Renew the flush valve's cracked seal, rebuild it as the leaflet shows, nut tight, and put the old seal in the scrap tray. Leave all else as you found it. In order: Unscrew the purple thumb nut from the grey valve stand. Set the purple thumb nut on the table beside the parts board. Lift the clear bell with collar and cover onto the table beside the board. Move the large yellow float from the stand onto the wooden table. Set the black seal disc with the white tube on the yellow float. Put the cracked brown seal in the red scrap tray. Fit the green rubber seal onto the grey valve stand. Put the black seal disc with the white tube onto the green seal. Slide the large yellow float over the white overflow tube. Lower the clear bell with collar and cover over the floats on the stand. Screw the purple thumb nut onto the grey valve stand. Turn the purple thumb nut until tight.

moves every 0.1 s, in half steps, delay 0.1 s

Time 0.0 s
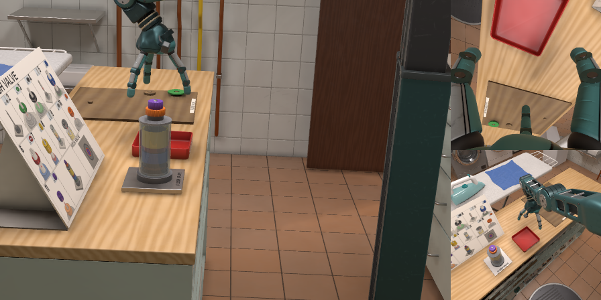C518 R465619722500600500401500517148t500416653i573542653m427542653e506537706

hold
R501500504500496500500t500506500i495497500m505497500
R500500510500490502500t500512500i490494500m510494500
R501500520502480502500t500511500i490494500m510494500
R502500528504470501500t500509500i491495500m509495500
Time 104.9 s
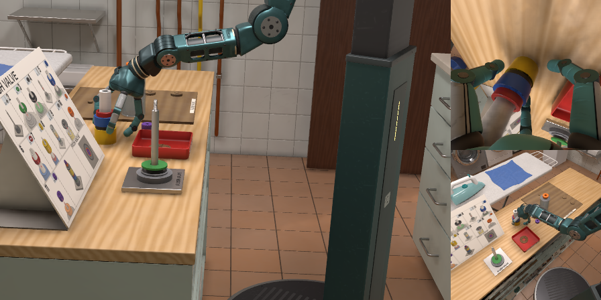C518 R438645715467592479585520452079t500452653i541524653m458524653e535577727

Rt500512500i489494500m510494500
Rt500511500i490494500m510494500
Rt500504499i494497499m505497499
Rt500506498i492496497m509495497
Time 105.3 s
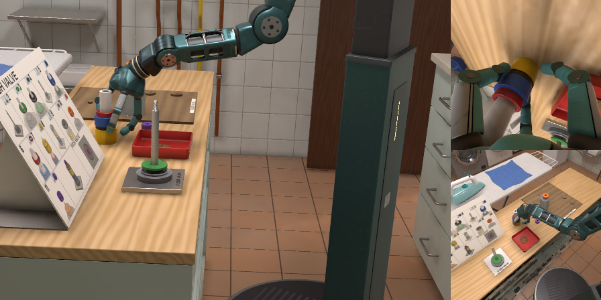C518 R438645715467592479585520452058t500463653i531518653m467519653e535577727

Rt500510496i488493495m514492495
Rt500511497m514492495
Rt500513497i491495497m515491495
R499500503t500513497
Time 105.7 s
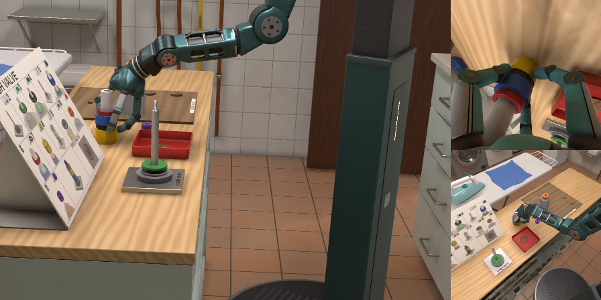C518 R438645715467592479585520452046t500464652i519511648m469518652e535577727

hold
R498498501i499499500
R498496501
R500486500
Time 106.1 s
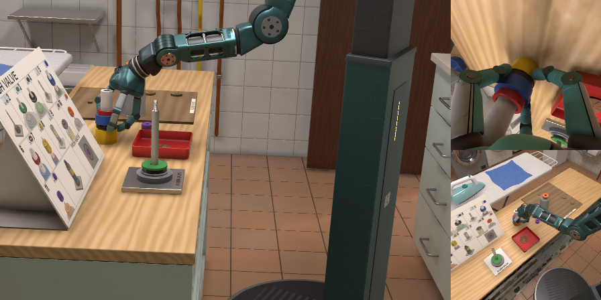C518 R438645716467592479585520452044t500465652i517510648m469518652e535577727

R500478500
R500482500
R500492500
R500498500
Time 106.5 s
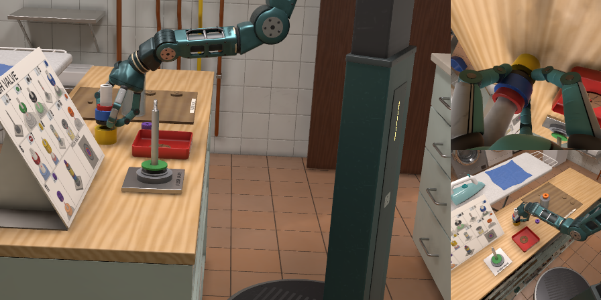C518 R438641716467592479585520452043t500465652i517510648m469518652e536577727

hold
hold
hold
R500482500
R504462495500498500500
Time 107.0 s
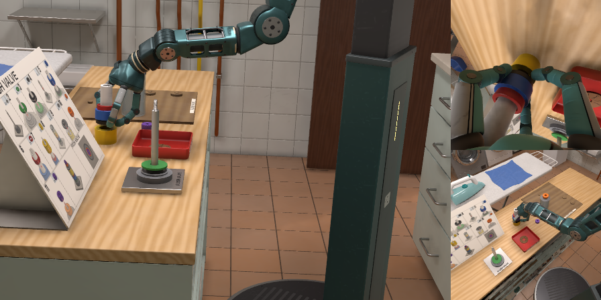C518 R438641716467592479585520452043t500465652i517510648m469518652e536577727

R513444476500492500500
R526436454500486500500
R536434432500482500500
R544442421499478498500
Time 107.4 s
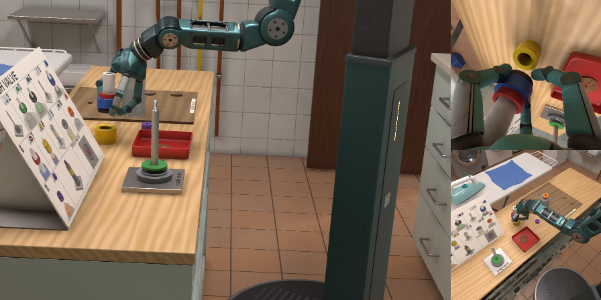C518 R440631711468592477588520456043t500465652i516510648m469518652e540578727

R546446412499476498500
R546452412500476500500
R545452411500476500500
R547454411499474498500
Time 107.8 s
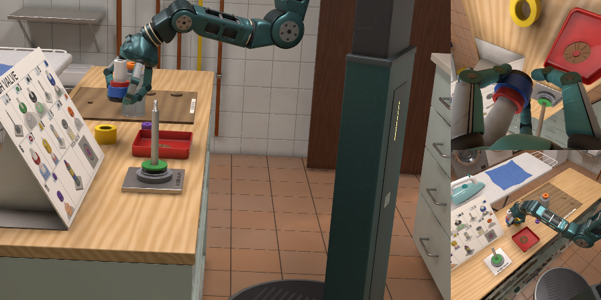C518 R450619693472592473593520471043t500465652i516510648m469518652e545579725

R546454410497474499500
R546454410497474499500
R546454410499474498500
R546456410499476498500
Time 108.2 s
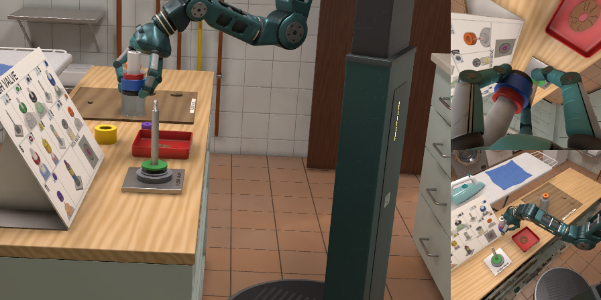C518 R460610675477592468597520488043t500465652i516510648m469518652e546579722

R545462408500476500500
R546470410500474500500
R538484426499478498500
R526498450499486498500
